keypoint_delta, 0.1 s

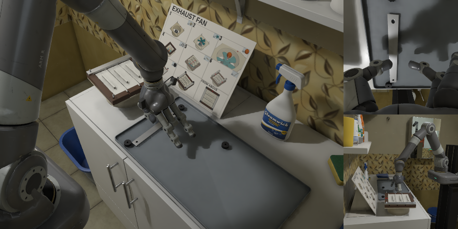R -54 771 711, 6 100 -6, 72 -9 -69, 38, tips 0 -32 157, 30 125 157, 0 29 160, -30 121 160. Camera 809, -1 71 70, 100 2 0

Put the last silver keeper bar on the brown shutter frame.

R496502505501499498495501504t500502501i500500501m500499500r500504496
